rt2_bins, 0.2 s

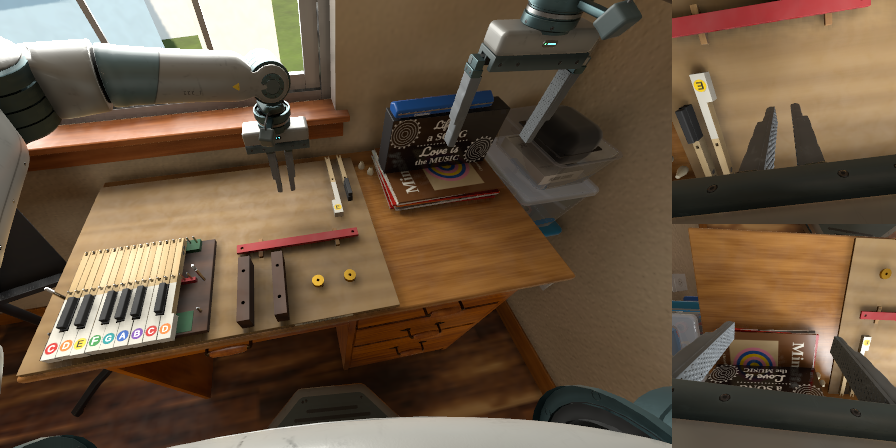R 527 -310 281, 0 0 -100, 0 100 0, 128. L 633 75 87, -1 1 -100, -11 99 1, 19. Base. Camera 130 -7 576, 60 -5 -79, -8 -100 0

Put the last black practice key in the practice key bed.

0 128 128 128 128 128 128 0 151 97 127 128 128 128 216 128 128 128
